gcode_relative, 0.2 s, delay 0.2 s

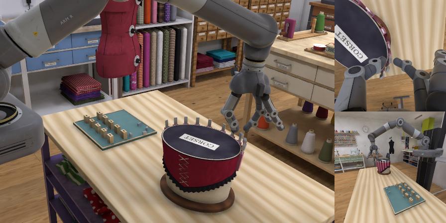R 656 -325 1016, -4 3 -100, 90 -43 -5, 16, tips 0 -21 176, 30 110 169, 0 18 177, -30 113 167. Base. Camera -201 -898 1520, 63 65 -42, 73 -68 4

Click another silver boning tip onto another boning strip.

G91 G1 X4.1 Y45.3 Z-1.4 A-0.6 B-0.3 C-2.0 S17.1
M100 (index) 0.0 1.3 -1.3
M100 (ring) 0.0 5.7 -4.0
